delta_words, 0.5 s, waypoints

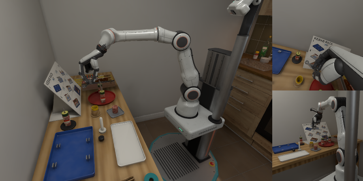R -288 395 850, 0 99 -17, -100 1 2, 15, tips 21 49 177, 34 83 178, 9 85 178, -14 61 80, -31 60 72. Base. Camera 1481, 0 48 87, 100 0 0

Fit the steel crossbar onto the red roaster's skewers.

R left 14 down 32 away 157 ccw 34 close 14t501517495i498491497m500492496r500500500l501500500 B500500500
